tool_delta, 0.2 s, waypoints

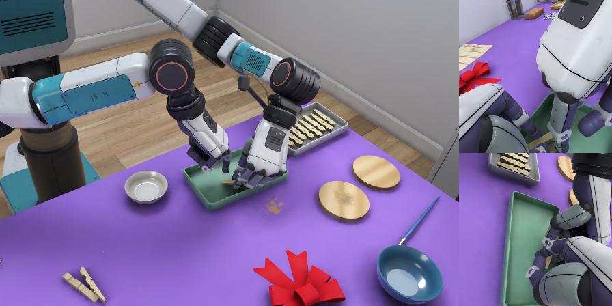R -19 550 586, -30 95 -4, 96 30 -2, 0, tips 33 78 94, 29 110 115, 5 29 74, -8 26 69, -19 28 64. L 64 575 581, -40 91 7, 2 -7 100, 0, tips 16 -40 121, 16 -61 122, 7 -32 75, -8 -28 67, -17 -30 58. Camera 1357, 6 66 75, 100 -9 0

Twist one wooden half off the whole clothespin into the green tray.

R501502500498500500500t500500500i500500500m500500500r500500500l501500501 L498503501497500507501t501496499i501504499m500500498r500499499l500499502
